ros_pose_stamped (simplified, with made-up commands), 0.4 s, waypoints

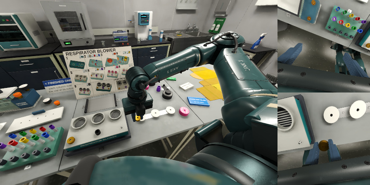R 325 -137 113, 1 0 -100, -12 -99 0, 25. L 373 424 265, 0 0 -100, 0 -100 0, 110. Base. Head -26 41. Camera 105 -37 477, 68 -33 -66, -43 -90 0
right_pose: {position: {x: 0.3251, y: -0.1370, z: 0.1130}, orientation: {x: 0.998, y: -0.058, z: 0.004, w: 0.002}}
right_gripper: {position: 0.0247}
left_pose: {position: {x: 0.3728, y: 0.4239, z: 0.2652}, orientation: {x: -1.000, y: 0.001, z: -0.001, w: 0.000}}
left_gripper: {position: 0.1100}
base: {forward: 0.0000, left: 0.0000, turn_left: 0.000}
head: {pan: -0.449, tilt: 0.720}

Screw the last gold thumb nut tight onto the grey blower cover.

right_pose: {position: {x: 0.3410, y: -0.0606, z: 0.1296}, orientation: {x: 0.983, y: 0.181, z: 0.002, w: 0.000}}
right_gripper: {position: 0.0148}
head: {pan: -0.448, tilt: 0.720}
